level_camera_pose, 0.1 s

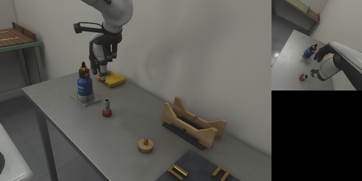R -119 348 733, 0 100 0, -41 0 91, 45, tips 21 33 177, 33 99 178, 9 99 178, -14 58 91, -31 56 82. Base. Camera 525, 3 50 87, 100 -5 0
R470587433500600500459500591045t500500500i500500500m500500500r500500500l500500500 B500500500

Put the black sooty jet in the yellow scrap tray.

R462579442500600500460501592045r500500503l501500502
